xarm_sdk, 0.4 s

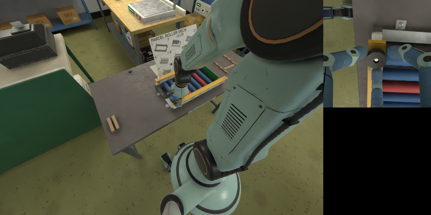R 285 -84 111, 0 0 -100, 90 -44 0, 35, tips 0 -26 146, 22 13 145, -22 13 146. Base. Head -31 60. Camera 30 176 645, 43 -26 -87, -51 -86 0
arm.set_servo_cartesian([285.3, -83.6, 110.5, -179.9, 0.1, 63.7])
arm.set_gripper_position(212)
arm.move_thumb(0.0, -26.2, 145.7)
arm.move_index(22.1, 12.8, 145.4)
arm.move_middle(-22.0, 12.5, 145.5)
base.move(0.0, 0.0, 0.0)
head.move(-30.9, 60.1)

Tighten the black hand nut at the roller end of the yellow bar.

arm.set_servo_cartesian([285.3, -83.4, 110.5, -179.9, 0.1, 87.8])
arm.set_gripper_position(234)
arm.move_thumb(0.0, -27.2, 146.7)
arm.move_index(24.1, 13.8, 146.4)
arm.move_middle(-24.0, 13.5, 146.5)
head.move(-30.8, 60.1)
